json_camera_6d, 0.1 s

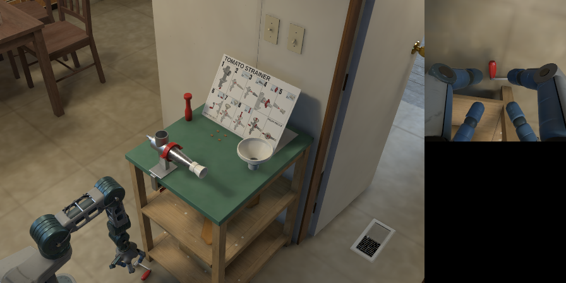R -390 587 2095, 7 66 75, -24 -72 66, 56, tips 0 -37 158, 37 0 158, 0 37 158, -37 0 158. Base. Camera 2031, 0 -75 -66
{"arm": {"position": [-0.390, 0.587, 2.095], "rotation": [-0.968, 0.227, -0.103, -0.238, -0.717, 0.656], "gripper": 0.056, "thumb": [0.000, -0.037, 0.158], "index": [0.037, 0.000, 0.158], "middle": [0.000, 0.037, 0.158], "ring": [-0.037, 0.000, 0.158]}, "base": [0.000, 0.000, 0.000]}

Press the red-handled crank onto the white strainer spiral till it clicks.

{"arm": {"position": [-0.391, 0.598, 2.104], "rotation": [-0.969, 0.227, -0.103, -0.237, -0.717, 0.656], "gripper": 0.055, "thumb": [0.000, -0.037, 0.157], "index": [0.037, 0.000, 0.158], "middle": [0.000, 0.037, 0.158], "ring": [-0.037, 0.000, 0.158]}, "base": [0.000, 0.000, 0.000]}
